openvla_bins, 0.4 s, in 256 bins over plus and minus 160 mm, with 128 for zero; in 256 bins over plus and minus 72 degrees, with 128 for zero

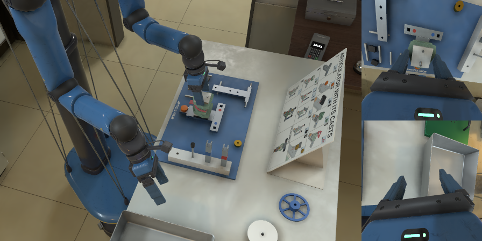R -57 202 1111, 43 81 39, -4 45 -89, 86. L 80 -93 1382, 22 65 73, -29 76 -59, 62. Base. Camera 1157, -2 -62 -78

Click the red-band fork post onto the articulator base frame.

128 128 128 128 128 128 234 143 150 79 126 133 124 139 128 128 128
